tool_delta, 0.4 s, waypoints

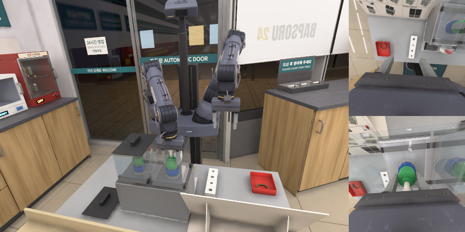R -46 497 712, 0 100 0, -97 0 26, 47. L 192 359 754, -1 100 0, -96 -1 27, 72. Base. Camera 1460, -3 37 93, 100 7 0

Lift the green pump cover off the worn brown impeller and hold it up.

R500500492500500500485 L500500500500500500500 B500500500
